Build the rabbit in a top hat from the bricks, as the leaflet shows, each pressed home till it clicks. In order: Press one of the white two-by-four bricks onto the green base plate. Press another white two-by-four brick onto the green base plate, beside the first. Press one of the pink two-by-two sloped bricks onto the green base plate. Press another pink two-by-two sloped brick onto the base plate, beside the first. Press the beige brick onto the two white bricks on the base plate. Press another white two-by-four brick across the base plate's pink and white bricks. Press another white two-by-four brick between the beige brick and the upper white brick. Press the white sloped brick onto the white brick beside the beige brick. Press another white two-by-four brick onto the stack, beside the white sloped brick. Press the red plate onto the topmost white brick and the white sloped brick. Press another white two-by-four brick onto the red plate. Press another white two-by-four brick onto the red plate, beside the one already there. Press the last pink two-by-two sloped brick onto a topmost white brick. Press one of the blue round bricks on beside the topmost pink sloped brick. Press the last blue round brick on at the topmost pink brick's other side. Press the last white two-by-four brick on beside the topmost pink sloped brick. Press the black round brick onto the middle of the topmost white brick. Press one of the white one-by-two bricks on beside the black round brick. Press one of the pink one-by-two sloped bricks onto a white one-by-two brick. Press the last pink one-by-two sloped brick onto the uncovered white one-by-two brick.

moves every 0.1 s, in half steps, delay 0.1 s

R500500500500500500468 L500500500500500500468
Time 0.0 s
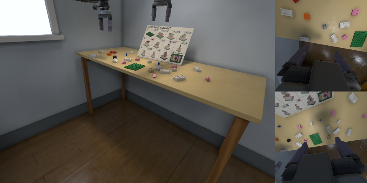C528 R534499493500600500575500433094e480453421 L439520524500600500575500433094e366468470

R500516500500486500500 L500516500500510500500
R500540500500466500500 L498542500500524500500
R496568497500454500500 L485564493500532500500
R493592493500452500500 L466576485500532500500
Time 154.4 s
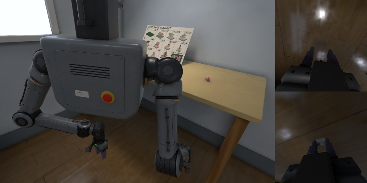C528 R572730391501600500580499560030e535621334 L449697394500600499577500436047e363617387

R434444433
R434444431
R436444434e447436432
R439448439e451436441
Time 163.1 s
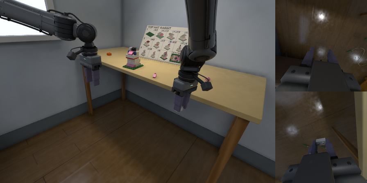C528 R547580366500600500580500560030e514469305 L449568394500600499577500436047e362489387

R500460500e500460500 L500460500e500460500
R500460500e500460500 L500460500e500460500
R500460500e500460500 L500460500e500460500
R500462500e502462500 L500462500e500460500
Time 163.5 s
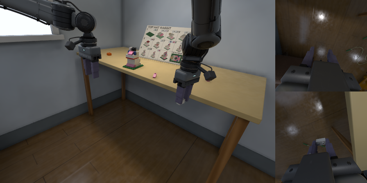C528 R547571366500600500580500560030e514459305 L449559394500600499577500436047e362480387

R500462500e502462500 L500462500e500460500
R500462500e500462500 L500462500e500460500
R500466500e502464502 L500468500e502462498
R500478500e503472505 L500478500e502468498
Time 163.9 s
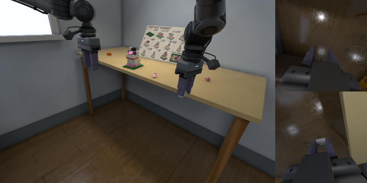C528 R547562366500600500580500560030e514451305 L449550394500600499577500436047e362471387

R500488500e502486502 L500488500e502482498
Le500496500
hold
hold
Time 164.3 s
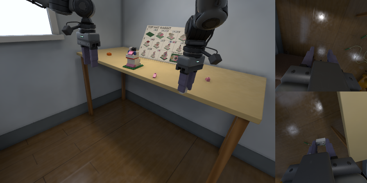C528 R547559366500600500580500560030e515447306 L449547394500600499577500436047e363467387

hold
R491488523500496500500
R480476549500494500500
R465478581500492500500
